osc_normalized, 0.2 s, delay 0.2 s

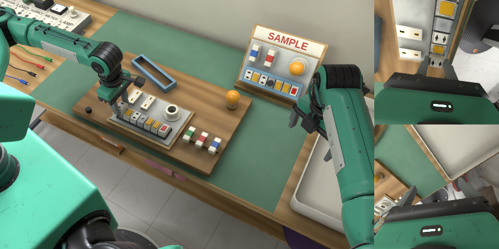R 603 -361 219, 0 1 -100, -28 -96 -1, 110. L 441 189 90, 0 1 -100, -98 -18 0, 39. Camera 68 -448 942, 43 40 -81, 64 -77 -4

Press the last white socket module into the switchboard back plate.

[0.000, 0.000, 0.000, 0.000, 0.000, 0.000, -1.00, -0.002, -0.004, -0.017, 0.000, 0.000, 0.000, 0.99]
